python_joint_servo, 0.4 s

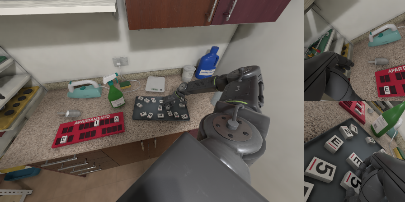R joints 76 86 -117 89 142 -31 -85, 394 -455 923, 0 0 -100, 70 71 0, 13, tips 14 20 91, 14 55 92, 5 37 56, -8 34 50, -18 33 45. L joints 132 43 -115 105 87 -68 62, 547 164 1296, 0 0 -100, -100 0 0, 81, tips 13 10 103, 18 -89 104, 3 -90 105, -11 -90 102, -24 -88 86. Torso joints 857. Base. Head -41 48. Camera 113 -54 1525, 50 -44 -75, -66 -75 0
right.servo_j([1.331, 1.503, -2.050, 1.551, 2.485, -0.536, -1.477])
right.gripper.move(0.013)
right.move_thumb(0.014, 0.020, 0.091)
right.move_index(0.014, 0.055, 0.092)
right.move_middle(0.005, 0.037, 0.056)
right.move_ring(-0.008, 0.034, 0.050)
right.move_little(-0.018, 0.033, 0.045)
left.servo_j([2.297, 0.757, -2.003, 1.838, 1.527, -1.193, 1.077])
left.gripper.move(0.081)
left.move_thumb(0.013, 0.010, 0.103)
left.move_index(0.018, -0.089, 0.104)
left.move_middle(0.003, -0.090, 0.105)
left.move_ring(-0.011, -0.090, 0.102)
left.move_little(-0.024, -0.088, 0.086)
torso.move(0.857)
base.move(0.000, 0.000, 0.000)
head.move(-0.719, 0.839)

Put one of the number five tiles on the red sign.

right.servo_j([1.404, 1.508, -2.007, 1.723, 2.161, -0.524, -1.111])
right.gripper.move(0.000)
right.move_thumb(0.014, 0.029, 0.088)
right.move_index(0.016, 0.044, 0.087)
right.move_middle(0.005, 0.037, 0.054)
right.move_ring(-0.008, 0.035, 0.048)
right.move_little(-0.018, 0.034, 0.044)
left.servo_j([2.295, 0.757, -2.004, 1.835, 1.527, -1.192, 1.076])
head.move(-0.717, 0.839)
